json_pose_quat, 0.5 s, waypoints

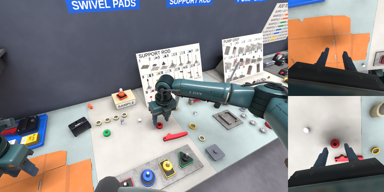R 478 -189 50, 0 -1 -100, 17 -98 1, 52. L 341 295 114, 1 0 -100, -19 -98 0, 44. Base. Camera 111 -19 540, 74 -18 -65, -23 -97 0
{"right": {"position": [0.478, -0.189, 0.050], "rotation": [0.003, 0.996, 0.087, -0.002], "gripper": 0.052}, "left": {"position": [0.341, 0.295, 0.114], "rotation": [0.001, 0.996, -0.093, 0.007], "gripper": 0.044}, "base": [0.000, 0.000, 0.000]}

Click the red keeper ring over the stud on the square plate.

{"right": {"position": [0.479, -0.190, 0.049], "rotation": [0.000, 0.996, 0.094, -0.004]}, "left": {"position": [0.343, 0.300, 0.114], "rotation": [-0.002, 0.996, -0.092, 0.007]}}
